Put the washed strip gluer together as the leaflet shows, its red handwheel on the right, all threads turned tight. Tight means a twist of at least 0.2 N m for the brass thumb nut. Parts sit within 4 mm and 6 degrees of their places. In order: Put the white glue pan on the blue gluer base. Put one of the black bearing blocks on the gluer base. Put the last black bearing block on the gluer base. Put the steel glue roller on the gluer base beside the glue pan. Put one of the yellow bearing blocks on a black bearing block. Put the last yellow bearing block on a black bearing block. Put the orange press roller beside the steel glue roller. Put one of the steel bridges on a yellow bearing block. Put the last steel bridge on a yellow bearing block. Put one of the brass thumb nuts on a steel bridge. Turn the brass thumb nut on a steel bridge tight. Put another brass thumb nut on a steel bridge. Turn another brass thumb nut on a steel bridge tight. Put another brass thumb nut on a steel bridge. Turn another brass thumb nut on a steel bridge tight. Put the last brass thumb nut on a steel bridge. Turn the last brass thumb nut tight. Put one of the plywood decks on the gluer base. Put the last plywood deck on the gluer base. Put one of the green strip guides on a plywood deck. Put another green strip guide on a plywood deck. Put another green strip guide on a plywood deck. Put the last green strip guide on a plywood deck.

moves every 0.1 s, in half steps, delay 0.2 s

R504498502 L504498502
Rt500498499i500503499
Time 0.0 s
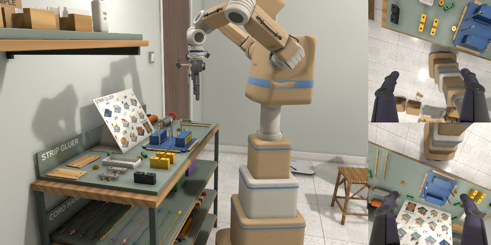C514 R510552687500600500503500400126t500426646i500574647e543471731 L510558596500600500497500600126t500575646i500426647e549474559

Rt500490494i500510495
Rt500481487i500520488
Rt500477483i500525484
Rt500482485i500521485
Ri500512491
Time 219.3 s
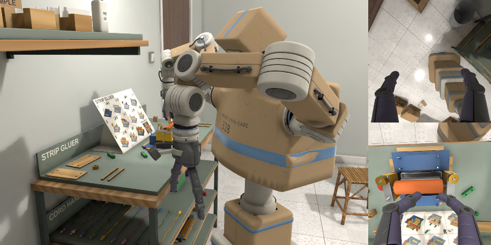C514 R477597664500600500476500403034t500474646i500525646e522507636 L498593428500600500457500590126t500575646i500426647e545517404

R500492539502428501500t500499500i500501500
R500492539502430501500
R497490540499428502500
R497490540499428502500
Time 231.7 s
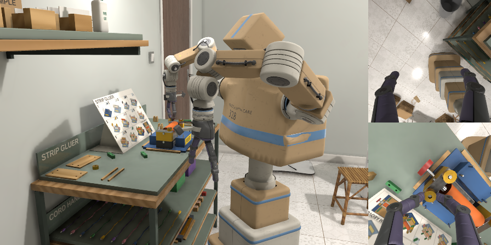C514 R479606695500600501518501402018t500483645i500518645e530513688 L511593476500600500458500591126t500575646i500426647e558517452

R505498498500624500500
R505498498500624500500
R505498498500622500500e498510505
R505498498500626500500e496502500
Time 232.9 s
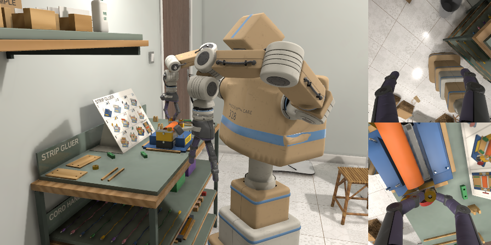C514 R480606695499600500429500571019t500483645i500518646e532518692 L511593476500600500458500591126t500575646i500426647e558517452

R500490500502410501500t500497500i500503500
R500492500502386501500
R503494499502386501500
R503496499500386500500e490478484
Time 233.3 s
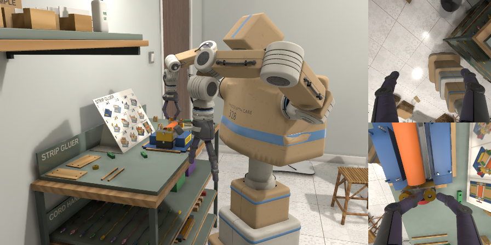C514 R479605695499600500404499528026t500479645i500522646e531515690 L511593476500600500458500591126t500575646i500426647e558517452

R503498499500382500500
R503496499500384500500t500499500
R503496499500384500500
R503496499500384500500
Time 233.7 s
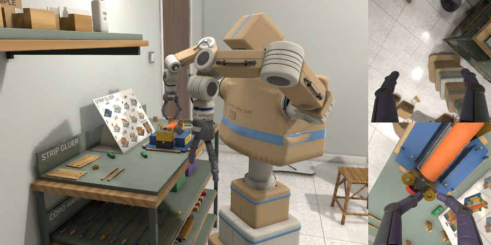C514 R479605695500600500415500447027t500479645i500522646e530511687 L511593476500600500458500591126t500575646i500426647e558517452

R503496499500384500500t500498500i500501500
R503498499502382501500
R504498500502384501500
R505496498500384500500i500501500e488480479
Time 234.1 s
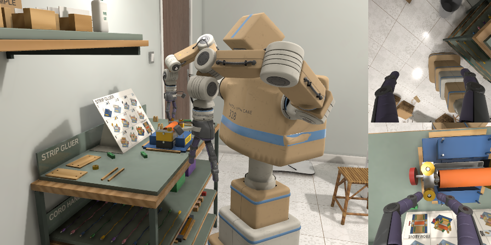C514 R479605695500600500482500402029t500477645i500523646e528507684 L511593476500600500458500591126t500575646i500426647e558517452

R505496498500386500500t500499501
R503496499500386500500
R502496501500384500500e492492490
R502496501500384500500
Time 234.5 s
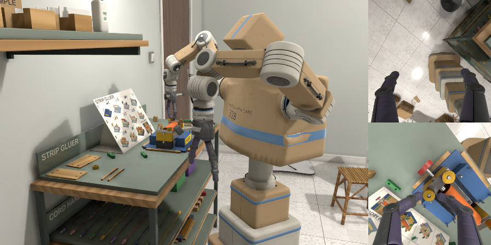C514 R479605694500600500562500421031t500476646i500523646e526503680 L511593476500600500458500591126t500575646i500426647e558517452

R504498500500384500500e497500501
R504498500500384500500e500502504
R503496499499384502500
R503496499500386500500e496500498
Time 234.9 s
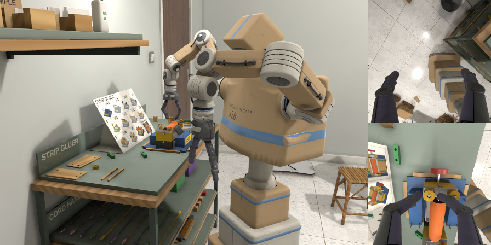C514 R480605695500600500600500493031t500476646i500523646e526503679 L511593476500600500458500591126t500575646i500426647e558517452

R503496499500382500500e497502501
R502498501500384500500e498504504
R502496501500384500500
R503496499500386500500e498502499
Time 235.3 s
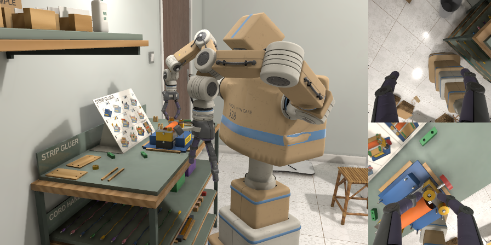C514 R480605695500600500572500570031t500476646i500523646e526503679 L511593476500600500458500591126t500575646i500426647e558517452

R503496499500384500500
R503498499500384500500
R503498499500390500500t500505500i500496501
R503498499499432502500
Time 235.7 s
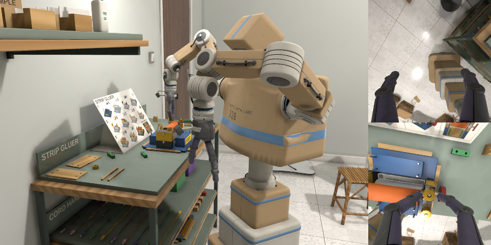C514 R479605695500600500496500600031t500476646i500523646e524502677 L511593476500600500458500591126t500575646i500426647e558517452

R503498499499472502500
Rt500503499i500496499
Rt500508497i500490496
Rt500510496i500486494
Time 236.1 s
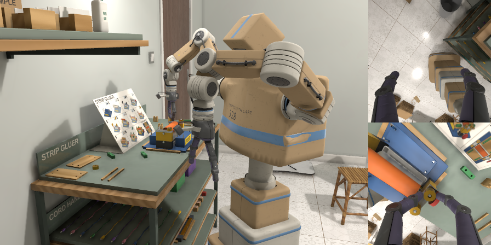C514 R479605695500600500466500594023t500480646i500520646e524501676 L511593476500600500458500591126t500575646i500426647e558517452

Rt500509497i500488496
R503496499500508500500t500511496i500486495
R503496499500546500500t500512496i500484494
R503496499500588500500
R502496501500612500500
R502496501502618501500
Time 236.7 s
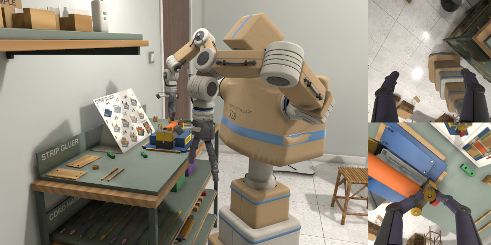C514 R479605695500600500487500599022t500481646i500519646e525502678 L511593476500600500458500591126t500575646i500426647e558517452

R504498500502618501500t500511496i500485495
R504498500500618500500i500486495
R504496502500616500500t500510497i500487496
R504496500500616500500i500488496
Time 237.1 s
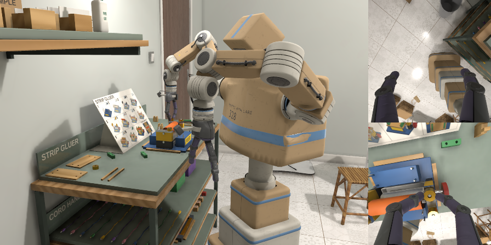C514 R479606695499600500565500576022t500481646i500519646e527505682 L511593476500600500458500591126t500575646i500426647e558517452

R504498500500616500500
R504498500500616500500t500510497i500489497
R504498500500614500500t500509497i500490497
R503498499500616500500t500508497i500491497
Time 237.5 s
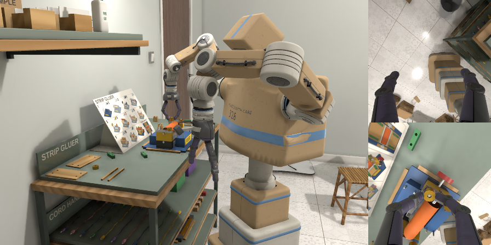C514 R479606695499600500600501502022t500480646i500519646e529509685 L511593476500600500458500591126t500575646i500426647e558517452

R504498500500618500500i500492497
R504498500500618500500t500507498i500493498
R503498497500618500500
R502496496500616500500t500507498i500491498
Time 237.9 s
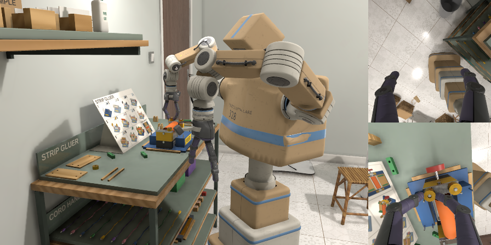C514 R479606695499600500569501427022t500481646i500519646e531513688 L511593476500600500458500591126t500575646i500426647e558517452

R501496498498616499500
R503498499498616499500t500506498i500493498
R503498499500616500500t500505498i500494498
R503498499500614500500t500504499i500496499e497504503
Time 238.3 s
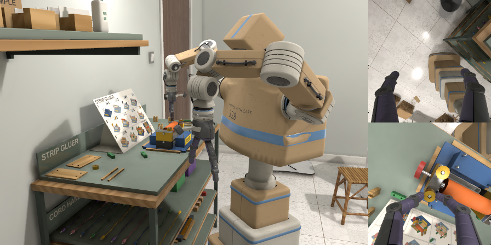C514 R479606695500600500491500400021t500481646i500519647e531517691 L511593476500600500458500591126t500575646i500426647e558517452

R501498498500616500500t500503499i500497499
R503498499500616500500e495498498
R503498499500616500500t500502499i500497499
R503496499500618500500t500503499e497502501
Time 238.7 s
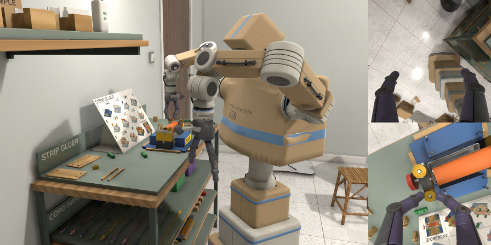C514 R479606695500600500420500439022t500481646i500519647e531517691 L511593476500600500458500591126t500575646i500426647e558517452

R501496498499616502500t500504499i500494498e496496498
R503496499502616501500t500506498i500493497
R503496499500616500500i500492498
R503496499499608502500t500504498i500494498e498502499
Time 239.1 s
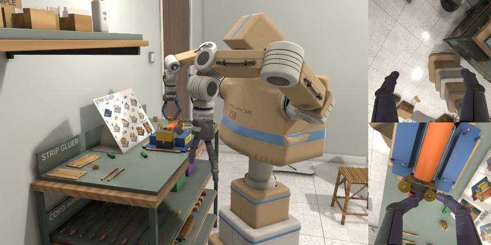C514 R479606695500600500402500519022t500481646i500519646e531517691 L511593476500600500458500591126t500575646i500426647e558517452

R502496501499570502500t500501500i500498500
R503494499502520501500t500499500i500502500
R503494499500460500500t500497500i500504500
R503496499500412500500t500496500i500505500
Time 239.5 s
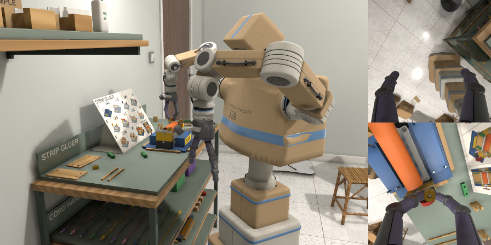C514 R479606695500600500431500572022t500480646i500519646e531518691 L511593476500600500458500591126t500575646i500426647e558517452

R503496499500388500500e493478486
R503496499500386500500i500502500
R503496499500382500500t500499500
R503498499500382500500t500499500
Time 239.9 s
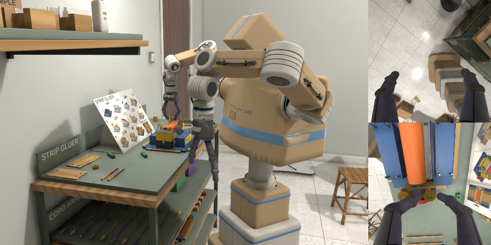C514 R479605695500600500402500519030t500477646i500524647e530514689 L511593476500600500458500591126t500575646i500426647e558517452

R504496500500386500500
R505496498500384500500
R503496497500382500500
R503496499500382500500
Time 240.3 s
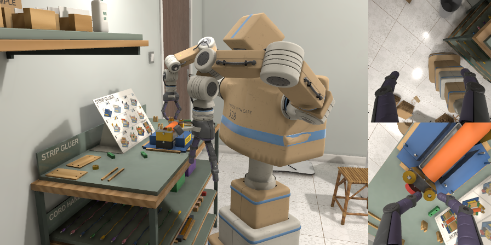C514 R479605695500600500420500440032t500476646i500524646e529510686 L511593476500600500458500591126t500575646i500426647e558517452

R503498499500386500500e489480482
R504498500500384500500
R504496500500384500500
R503496499499384502500
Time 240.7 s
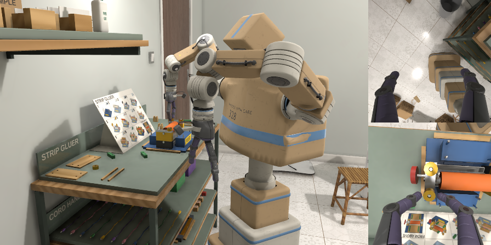C514 R479605695500600500492500400032t500476646i500524646e527506683 L511593476500600500458500591126t500575646i500426647e558517452

R503496499499384502500
R504498500500384500500
R503496499502384501500e493494492
R503496499500386500500
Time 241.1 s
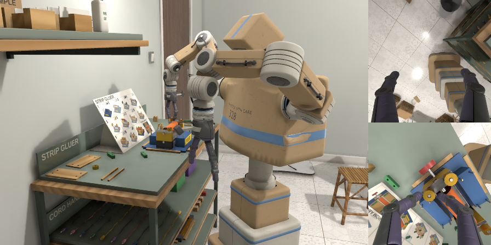C514 R479605695500600500569500428032t500476646i500524646e526503679 L511593476500600500458500591126t500575646i500426647e558517452

R503496499500384500500e499502502
R504496502500384500500
R504498500500382500500e499502502
R503498499500384500500
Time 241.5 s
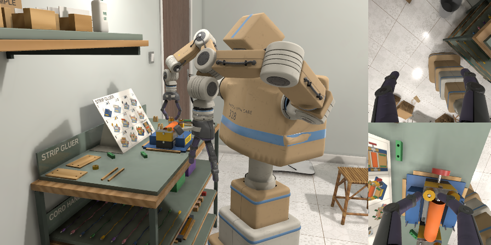C514 R479605695500600500600500502032t500476646i500524646e525502679 L511593476500600500458500591126t500575646i500426647e558517452

R503496499500384500500e500504504
R502496501500384500500
R502496501499384502500e500504504
R503496499500384500500
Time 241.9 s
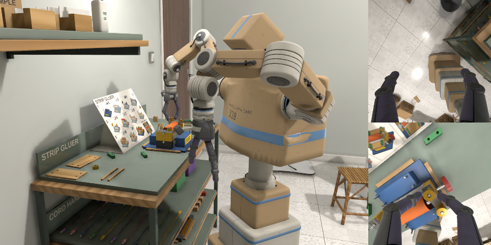C514 R480605695500600500565500576032t500476646i500524646e525502679 L511593476500600500458500591126t500575646i500426647e558517452

R503498499500384500500
R503498499500390500500t500505500i500495500
R503498499500430500500
R503498499
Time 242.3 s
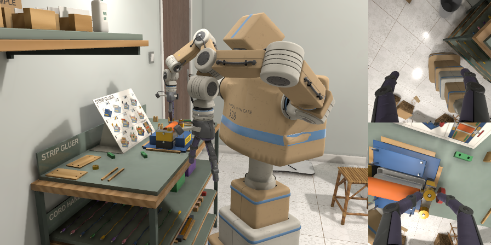C514 R479606695500600500488500599032t500476646i500524646e523501677 L511593476500600500458500591126t500575646i500426647e558517452

Rt500507498i500490497
Rt500513495i500481493
Rt500514494i500479491
Rt500512495i500482493
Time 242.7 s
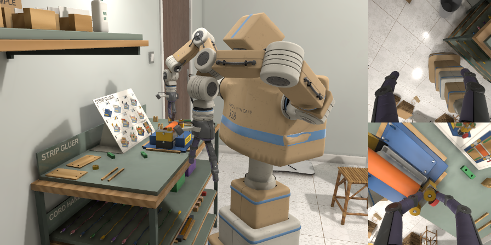C514 R479606695500600500467500594023t500480646i500519646e523500676 L511593476500600500458500591126t500575646i500426647e558517452

R503498499499508502500t500512496i500484494
R503496499499546502500
R503496499500588500500
R503498499500610500500t500511496
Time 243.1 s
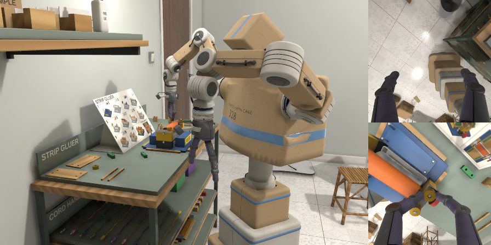C514 R479606695500600500472500596021t500481645i500518646e524501677 L511593476500600500458500591126t500575646i500426647e558517452

R504496500502614501500e512520523
R504496500500614500500t500510496i500486495
R504498500500618500500
R503498499500618500500t500510497
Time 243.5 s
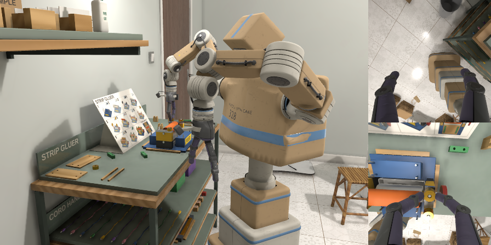C514 R479606695500600500547500588021t500481646i500518646e527505681 L511593476500600500458500591126t500575646i500426647e558517452

R503496499500616500500
R504498500500616500500
R504498500500614500500
R503498499500618500500i500487496
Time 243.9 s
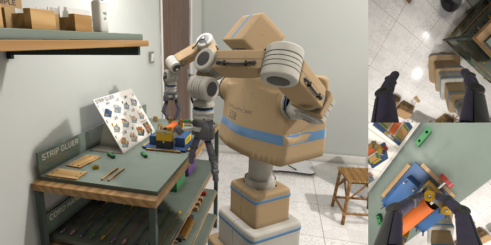C514 R479606695499600500597501523021t500480646i500518646e529508685 L511593476500600500458500591126t500575646i500426647e558517452

R503498499500616500500i500489496
R503498499500614500500t500509497
R504498500500616500500t500508497i500490497
R504498500500616500500
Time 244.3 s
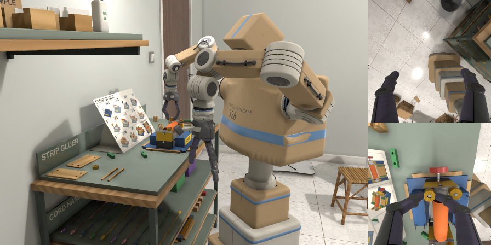C514 R479606695499600500582501443021t500481646i500518646e530512688 L511593476500600500458500591126t500575646i500426647e558517452

R503498499500614500500i500491497
R503496499500616500500
R503496499500616500500
R503498499500616500500i500490497
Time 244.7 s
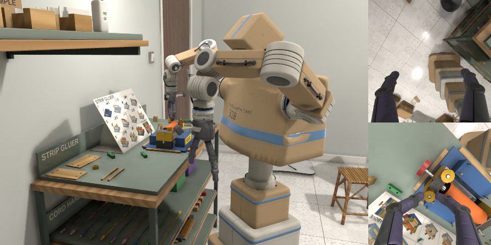C514 R479606695499600501513501401021t500481646i500518646e531516690 L511593476500600500458500591126t500575646i500426647e558517452

R503498499500616500500i500488496e495504502
R503498499500618500500t500508497
R503498499500618500500e496498498
R503496499499616502500e497498497
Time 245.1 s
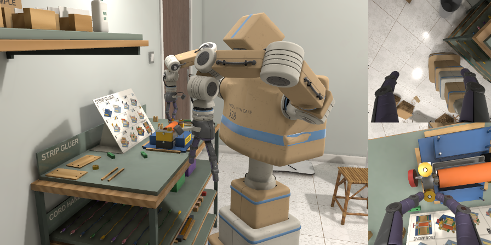C514 R479606695500600501435500424021t500481646i500519646e531518692 L511593476500600500458500591126t500575646i500426647e558517452

R503496499499618502500t500509497i500487496
R503498499499616502500e496500500
R502498501500616500500
R502496501500614500500
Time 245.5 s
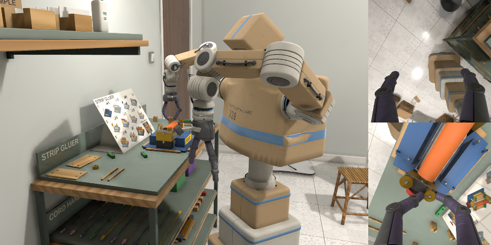C514 R479606695500600500400500498021t500481646i500518646e531518692 L511593476500600500458500591126t500575646i500426647e558517452

R502496501500606500500t500506498i500490497
R504496500500570500500t500502499i500497499e498502499
R504496500500520500500t500499500i500501500
R503496499500458500500t500497500i500504500
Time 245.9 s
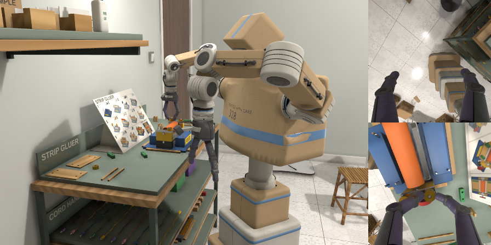C514 R479606695500600500427500568021t500481646i500518646e531519692 L511593476500600500458500591126t500575646i500426647e558517452

R503494499500410500500t500497500i500504500
R503496499500388500500e495476487
R503496499500384500500t500499500
R503496499500384500500t500499500
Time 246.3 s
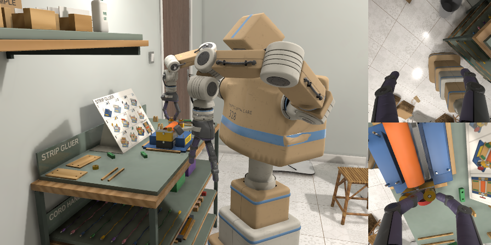C514 R479606695500600500407500538028t500478646i500522646e531516690 L511593476500600500458500591126t500575646i500426647e558517452

R503496497499382502500t500498500i500501500
R503498497500382500500
R503498499500384500500
R503496499500384500500
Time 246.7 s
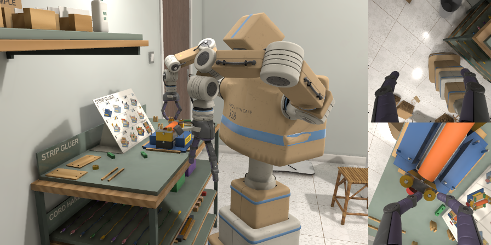C514 R479606695500600500410500456031t500476646i500523646e530512688 L511593476500600500458500591126t500575646i500426647e558517452

R503496499500384500500
R503496499500382500500
R504498500500382500500
R504498500500384500500e488478479
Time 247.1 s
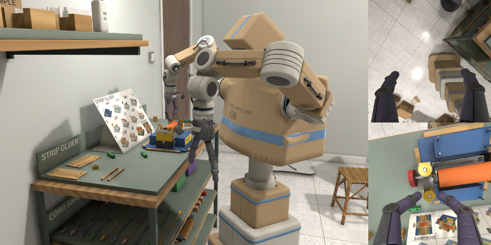C514 R479606695500600500472500404032t500475646i500524646e529508685 L511593476500600500458500591126t500575646i500426647e558517452

R503496499500386500500
R503496497500384500500
R504496500500384500500
R504496500500384500500
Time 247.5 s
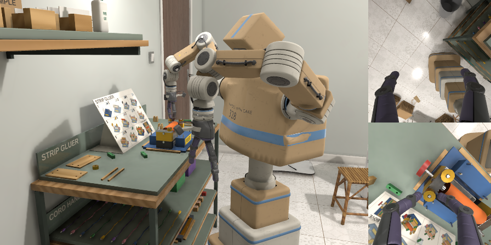C514 R479606695500600500553500415032t500475646i500524646e526504681 L511593476500600500458500591126t500575646i500426647e558517452

R502496501499384502500
R503496499499386502500e499502502
R503496499500382500500
R503498499500384500500e499504502
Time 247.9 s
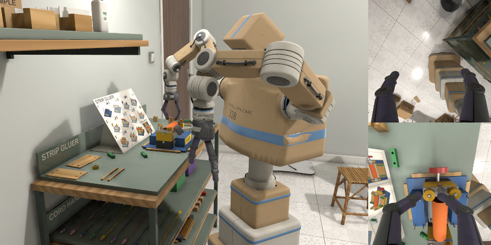C514 R480606695500600500599500483032t500475646i500524646e525502679 L511593476500600500458500591126t500575646i500426647e558517452

R503498499500382500500
R502496501499384502500e501504503
R504496502500384500500e498502504
R503496499500382500500
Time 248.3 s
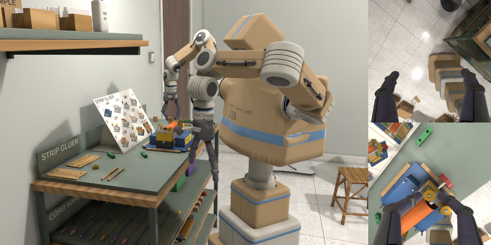C514 R479606695500600500579500561032t500475646i500524646e525502678 L511593476500600500458500591126t500575646i500426647e558517452

R503498499500386500500
R503496499500386500500
R503496499500392500500t500505500i500495500
R503498499500432500500
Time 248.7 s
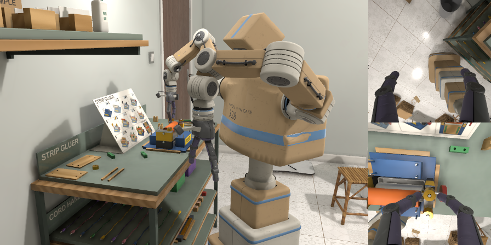C514 R479606695500600500496500600032t500475646i500524646e523500676 L511593476500600500458500591126t500575646i500426647e558517452

R502500501499474502500
Rt500503499i500495498
R503498499t500510496i500484494
Rt500517493i500475489
